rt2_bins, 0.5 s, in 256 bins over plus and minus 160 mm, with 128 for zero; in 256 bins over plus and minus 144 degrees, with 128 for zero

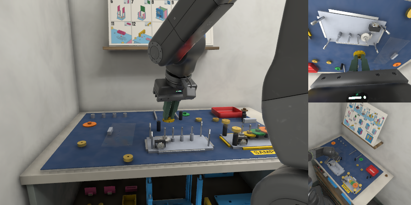R 392 244 889, 35 23 -91, -55 84 0, 10. Base. Camera -165 143 1074, 94 25 -25, 26 -97 0

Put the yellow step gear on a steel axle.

0 107 114 126 128 128 129 255 128 128 128
